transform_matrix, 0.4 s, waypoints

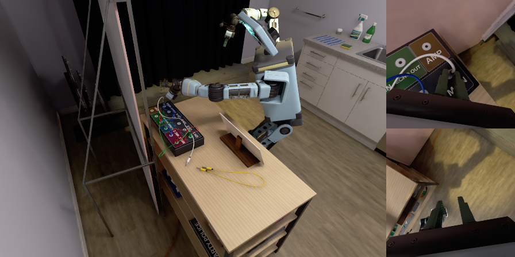R 443 -370 360, 25 0 -97, 1 -100 1, 33. L 771 243 117, 58 -2 -82, -5 -100 -1, 13. Base. Camera 180 1536 1086, 21 -72 -66, -96 -27 0
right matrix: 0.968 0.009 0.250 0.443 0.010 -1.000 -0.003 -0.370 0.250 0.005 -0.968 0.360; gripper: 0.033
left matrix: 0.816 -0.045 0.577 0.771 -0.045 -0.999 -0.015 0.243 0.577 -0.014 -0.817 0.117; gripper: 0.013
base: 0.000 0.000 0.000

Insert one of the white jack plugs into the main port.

right matrix: 0.968 0.009 0.250 0.443 0.010 -1.000 -0.003 -0.371 0.250 0.005 -0.968 0.360
left matrix: 0.817 -0.047 0.574 0.770 -0.045 -0.999 -0.018 0.242 0.574 -0.011 -0.818 0.113; gripper: 0.000
